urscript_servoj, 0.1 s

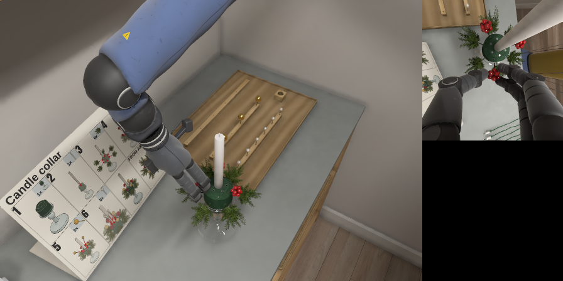R joints 103 17 -129 95 -72 21 -6, 708 -148 229, -27 -24 -93, -95 23 22, 15, tips 0 -20 176, 15 19 178, -15 17 177. Torso joints 919. Base. Camera 400 226 898, 38 -57 -73, -83 -56 0
servoj([1.8021, 0.2907, -2.2528, 1.6524, -1.2617, 0.3698, -0.1111])
rq_move(230)
set_thumb([0.000, -0.020, 0.176])
set_index([0.015, 0.019, 0.178])
set_middle([-0.015, 0.017, 0.177])
set_torso([0.919])
set_base([0.000, 0.000, 0.0000])

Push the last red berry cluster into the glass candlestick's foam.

servoj([1.8014, 0.2776, -2.2611, 1.6423, -1.2769, 0.3755, -0.1128])
rq_move(255)
set_thumb([0.000, -0.015, 0.174])
set_index([0.015, 0.015, 0.177])
set_middle([-0.015, 0.013, 0.176])
set_base([0.000, 0.000, 0.0003])
